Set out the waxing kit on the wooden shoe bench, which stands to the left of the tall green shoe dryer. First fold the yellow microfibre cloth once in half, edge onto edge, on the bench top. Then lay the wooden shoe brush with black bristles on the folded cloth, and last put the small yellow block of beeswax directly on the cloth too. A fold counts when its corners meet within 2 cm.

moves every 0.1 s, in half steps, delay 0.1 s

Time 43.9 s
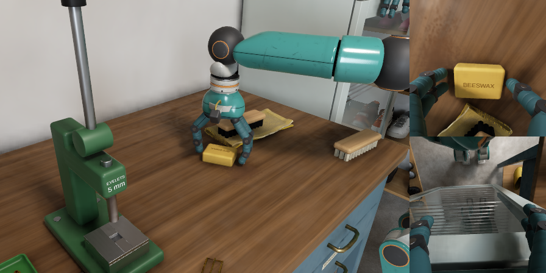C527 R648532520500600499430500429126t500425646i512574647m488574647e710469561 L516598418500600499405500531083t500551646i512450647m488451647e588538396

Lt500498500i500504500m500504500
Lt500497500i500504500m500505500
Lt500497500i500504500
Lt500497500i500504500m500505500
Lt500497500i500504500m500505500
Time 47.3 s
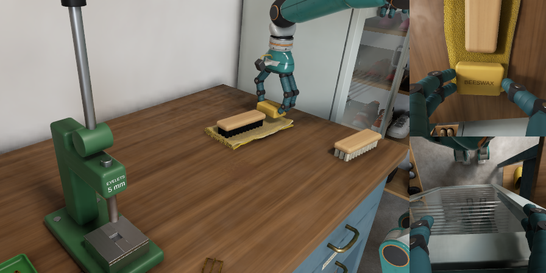C527 R648532520500600500430500429126t500425646i512574647m488574647e710469561 L553592470499600499439500579066t500544645i512461646m488461646e591506411

L497530499
L500514500
L500510500
hold
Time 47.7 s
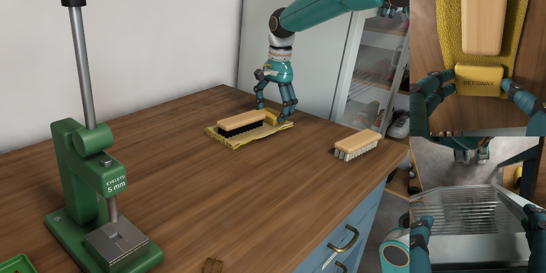C527 R648532520500600499430500429126t500425646i512574647m488574647e710469561 L554595470499600500439500579066t500543645i512460646m488460646e591506412

hold
L497506499t500495500i500505500m500505500
L497504499t500499500i500501500m500501500
Lt500502500i500499500m500499500
Lt500503500i500498500m500498500
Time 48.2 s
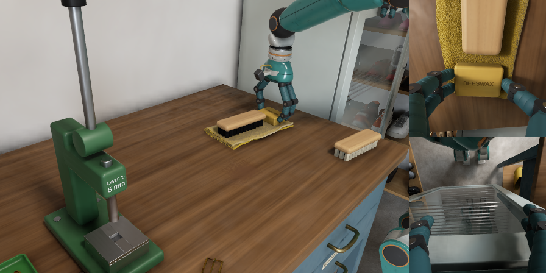C527 R648532520500600499430500429126t500425646i512574647m488574647e710469561 L554596470499600500439500579067t500544645i512459646m488459646e591506412

Lt500504500i500496500m500496500
Lt500507500i500492500m500492500
Lt500507500i500491500m500491500
Li500493500
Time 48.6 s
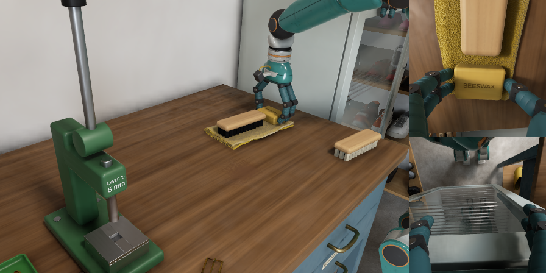C527 R648532520500600499430500429126t500425646i512574647m488574647e710469561 L553596470499600500439500579078t500549645i512454646m488454646e591506412

hold
hold
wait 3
L500496500
L500476500
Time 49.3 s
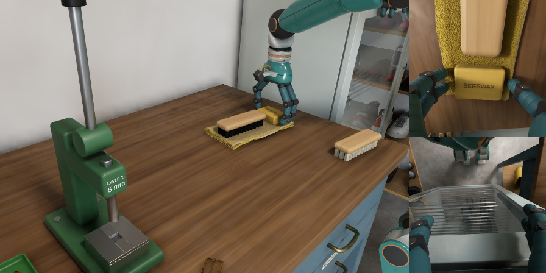C527 R648532520500600499430500429126t500425646i512574647m488574647e710469561 L553596470499600500439500579086t500553645i512449646m488449646e591506412

L501452497
L505428496
L509412496
L516402492
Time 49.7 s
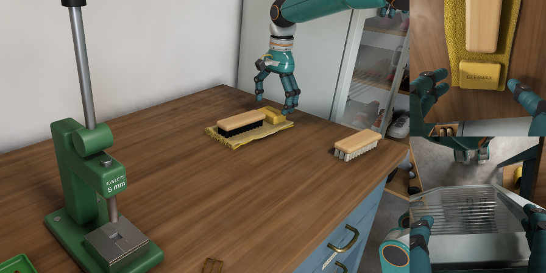C527 R648532520500600499430500429126t500425646i512574647m488574647e710469561 L554584469499600500439499579087t500553645i512449646m488449646e593508406

L524406486499502498500
L530418483
L528432484
L524446486e488540488
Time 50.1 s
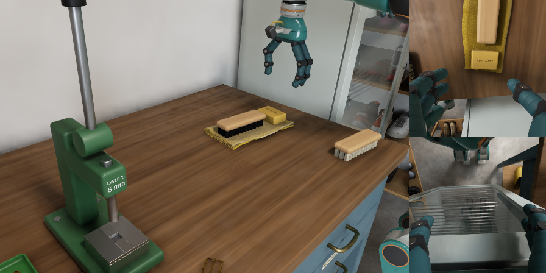C527 R648532520500600499430500429126t500425646i512574647m488574647e710469561 L559565467499600501439499579087t500553645i512449646m488449646e591517400

L519460489
L512480492
L505494497
hold
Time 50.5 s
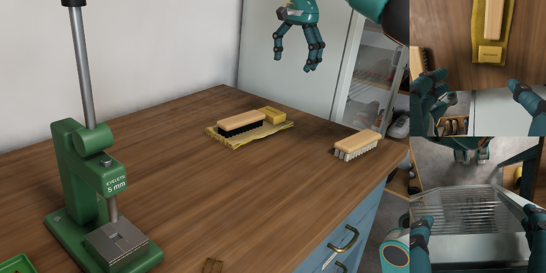C527 R648532520500600499430500429126t500425646i512574647m488574647e710469561 L562558465499600500439499579087t500553645i512449646m488449646e590520399

hold
hold
hold
hold
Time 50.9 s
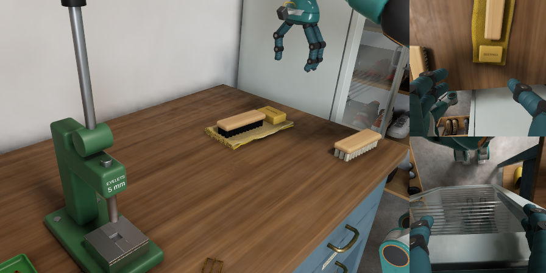C527 R648532520500600499430500429126t500425646i512574647m488574647e710469561 L562558465500600500439500579087t500553645i512449646m488449646e590520399

hold
hold
hold
hold
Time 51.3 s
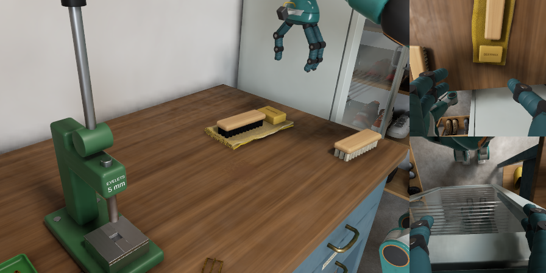C527 R648532520500600499430500429126t500425646i512574647m488574647e710469561 L562558465500600500439500579087t500553645i512449646m488449646e590520399

done
